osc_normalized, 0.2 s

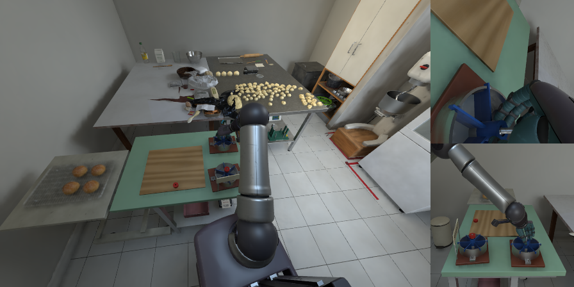R 678 -125 82, 31 -11 -94, 33 94 0, 19, tips 15 28 124, 21 62 125, 4 63 125, -13 57 121, -27 59 109. Base. Camera 19 130 810, 64 -19 -74, -29 -96 0

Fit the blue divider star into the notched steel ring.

[0.001, 0.000, 0.025, 0.000, 0.000, 0.000, 0.60, 0.000, -0.063, 0.013, 0.002, 0.038, 0.013, -0.001, 0.028, 0.009, 0.000, 0.010, 0.000, 0.000, 0.007, 0.000, 0.000, 0.000, 0.000]
